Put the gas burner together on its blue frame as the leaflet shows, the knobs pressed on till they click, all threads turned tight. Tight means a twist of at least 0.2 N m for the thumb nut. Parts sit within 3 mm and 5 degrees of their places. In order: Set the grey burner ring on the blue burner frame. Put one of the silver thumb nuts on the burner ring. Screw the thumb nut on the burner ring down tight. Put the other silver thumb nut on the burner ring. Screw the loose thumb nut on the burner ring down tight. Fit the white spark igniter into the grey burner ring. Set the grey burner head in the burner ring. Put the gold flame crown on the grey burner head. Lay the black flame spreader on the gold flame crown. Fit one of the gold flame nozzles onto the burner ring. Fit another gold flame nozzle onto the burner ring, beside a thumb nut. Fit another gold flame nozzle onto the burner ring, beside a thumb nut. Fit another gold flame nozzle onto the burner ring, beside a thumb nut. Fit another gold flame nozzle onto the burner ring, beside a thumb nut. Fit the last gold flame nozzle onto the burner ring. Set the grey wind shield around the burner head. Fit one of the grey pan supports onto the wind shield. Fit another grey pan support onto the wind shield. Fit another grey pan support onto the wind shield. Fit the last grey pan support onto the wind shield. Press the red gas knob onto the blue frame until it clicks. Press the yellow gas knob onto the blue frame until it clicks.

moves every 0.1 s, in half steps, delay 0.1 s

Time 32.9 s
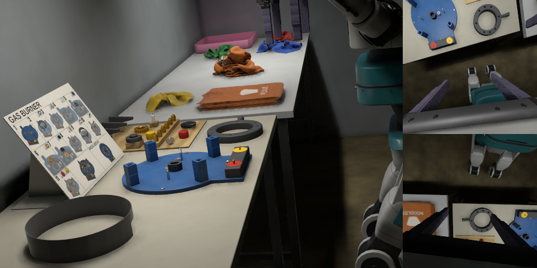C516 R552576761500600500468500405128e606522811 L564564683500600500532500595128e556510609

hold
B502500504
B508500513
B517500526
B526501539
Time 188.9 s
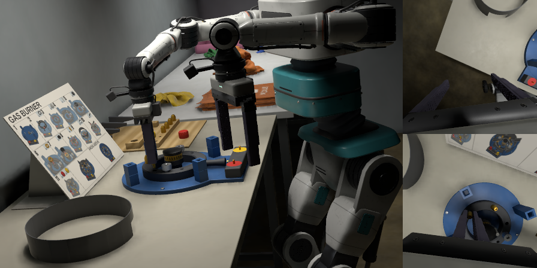C516 R447634650500600500502500600016e479555718 L507608561500600500463500593128e582546556

R501520498
R500520500
R500514500
hold
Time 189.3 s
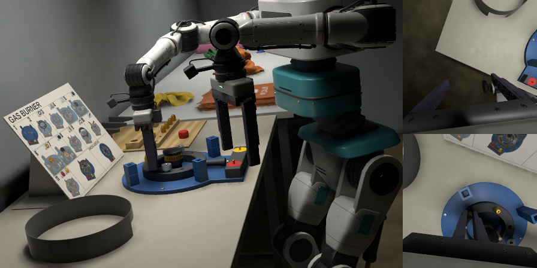C516 R447639650500600500502500600016e479558718 L507608561500600500463500593128e582546556

hold
R500502500500500500511
hold
hold
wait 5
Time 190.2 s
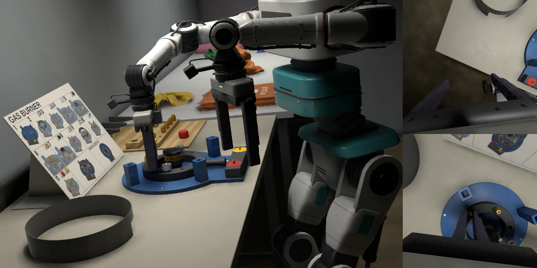C516 R447639651500600500502500600016e479558718 L507608561500600500463500593128e582546556

hold
hold
R500496500
R500474500
R501448507
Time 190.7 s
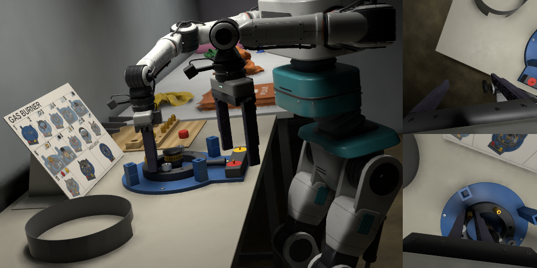C516 R447639651500600500502500600027e479558718 L507608561500600500463500593128e582546556

R501436538
R503442571501498498503
R504462597501496498500
R506482609
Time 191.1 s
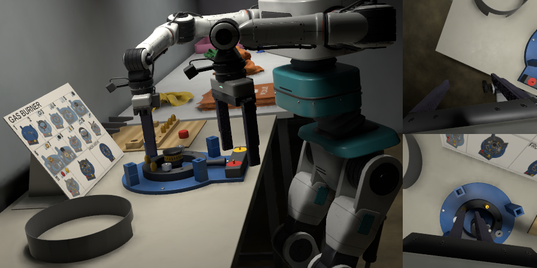C516 R447627658500600500502500600027e476550728 L507608561500600500463500593128e582546556

R504498613501496498500e495478613
R504504613501496498503e502488607
R506510613501496498500e509498606
R504510613501496498500
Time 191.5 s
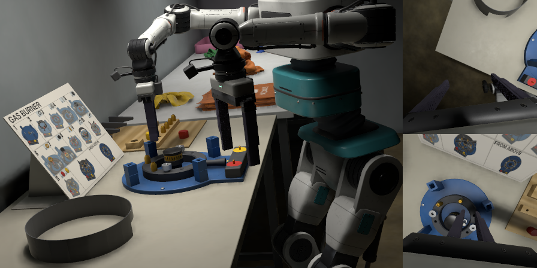C516 R448625682500600499499501600030e474546752 L507608561500600500463500593128e582546556

R504512613503496499500
R504512613503496499500
R504510613500496500500
R504510613500496500500
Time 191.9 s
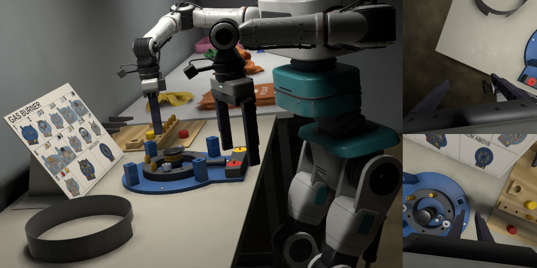C516 R449628707500600499496501600030e479547775 L507608561500600500463500593128e582546556

R504512613503496499500
R502512612503496499500
R503510610501496498500e557508574
R505510611500496500500e559510566
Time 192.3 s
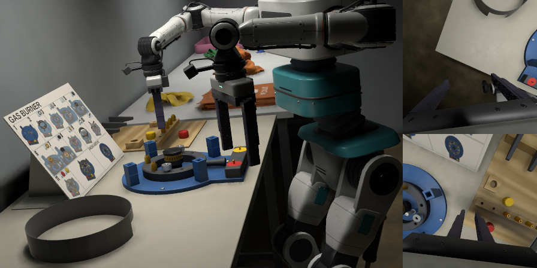C516 R449630731500600499493501600030e489550794 L507608561500600500463500593128e582546556

R505510611502496501500e561512561
R504510613503496499500
R504510613503496499500
R505512611500496500500
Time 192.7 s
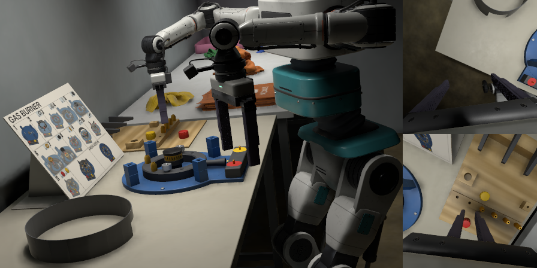C516 R450632756500600499489501599030e503552808 L507608561500600500463500593128e582546556

R505512611500496500500
R502510607502496501500
R503508586
R503506560502498501500
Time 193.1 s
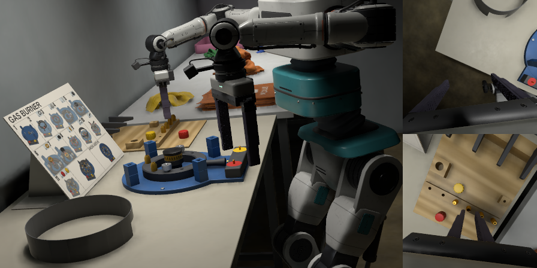C516 R451634780500600499486501599030e516556817 L507608561500600500463500593128e582546556

R500502530
R500500511
R500500500501500498500
hold
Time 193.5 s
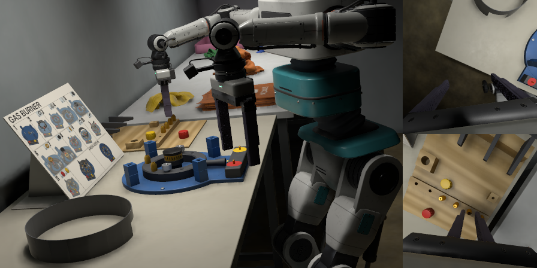C516 R451635788500600500485500599030e519557818 L507608561500600500463500593128e582546556

hold
R501518498
R502534496
R502538496
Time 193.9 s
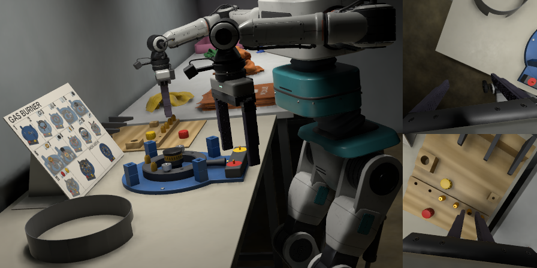C516 R451637788500600500485500599030e518557818 L507608561500600500463500593128e582546556

R501532498
R500518500
hold
hold
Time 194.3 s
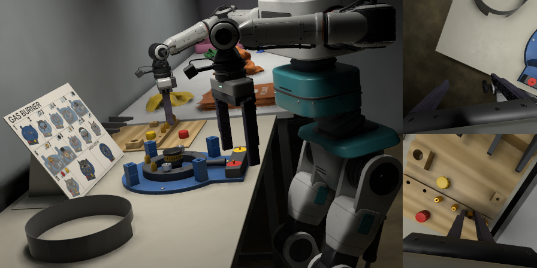C516 R451643787501600500485500599030e517558818 L507608561500600500463500593128e582546556

R500500500499500502470
hold
R500500500500500500500
hold
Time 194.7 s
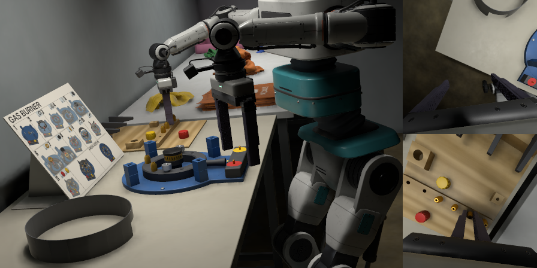C516 R451643787500600500485500599016e518558818 L507608561500600500463500593128e582546556

R500496500
R500476500
R501452494
R501436472
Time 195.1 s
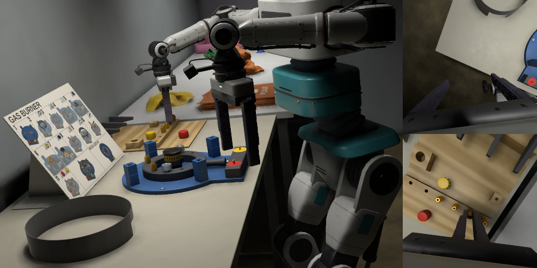C516 R451640787500600500485500599016e518558818 L507608561500600500463500593128e582546556

R502432444
R502454418
R500480402e455480474
R502496394e446478468
